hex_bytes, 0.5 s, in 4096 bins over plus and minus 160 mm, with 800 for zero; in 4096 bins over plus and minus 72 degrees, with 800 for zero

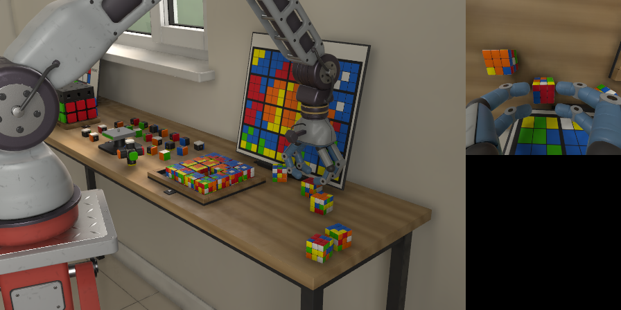R 170 467 1110, 0 100 0, -72 0 69, 35, tips 18 -26 130, 18 25 130, -18 25 130, -18 -25 130. Base. Camera 1286, -1 34 94, 100 2 0

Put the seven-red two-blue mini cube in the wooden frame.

7FD80385F800800800E3E80082A7FC8007C48008007D1802800837801800800800
